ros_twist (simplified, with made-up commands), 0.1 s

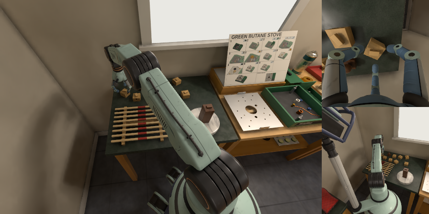R 620 -220 56, 1 0 -100, 100 9 1, 62, tips 0 -39 147, 34 19 147, -34 19 147. Base. Head -52 51. Camera 22 150 682, 39 -49 -78, -79 -62 0

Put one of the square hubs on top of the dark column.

twist: {linear: {x: -0.006, y: -0.004, z: -0.067}, angular: {x: 0.00, y: 0.00, z: 0.04}}
gripper: {position: 0.062}
thumb: {thumb_x: 0.000, thumb_y: 0.000, thumb_z: 0.000}
index: {index_x: 0.000, index_y: 0.000, index_z: 0.000}
middle: {middle_x: 0.000, middle_y: 0.000, middle_z: 0.000}
cmd_vel: {linear: {x: 0.000, y: 0.000}, angular: {z: 0.00}}
head: {pan: 0.00, tilt: 0.00}
